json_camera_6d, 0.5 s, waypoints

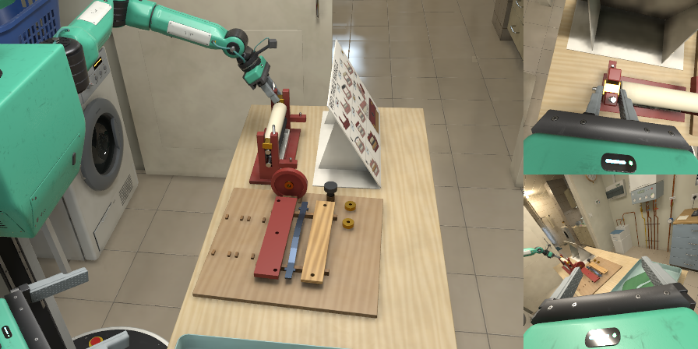R -207 169 699, 79 -27 55, 60 54 -60, 110. L 44 -246 1733, 59 69 41, -16 60 -78, 29. Base. Camera 984, -7 -80 -60
{"right": {"position": [-0.207, 0.169, 0.699], "rotation": [0.133, -0.800, -0.585, 0.598, 0.535, -0.596], "gripper": 0.110}, "left": {"position": [0.044, -0.246, 1.733], "rotation": [0.788, -0.398, -0.469, -0.164, 0.599, -0.784], "gripper": 0.029}, "base": [0.000, 0.000, 0.000]}

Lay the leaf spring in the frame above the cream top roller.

{"right": {"position": [-0.207, 0.169, 0.699], "rotation": [0.132, -0.800, -0.585, 0.599, 0.535, -0.596], "gripper": 0.110}, "left": {"position": [0.043, -0.259, 1.724], "rotation": [0.788, -0.399, -0.470, -0.164, 0.599, -0.784], "gripper": 0.044}, "base": [0.000, 0.000, 0.000]}
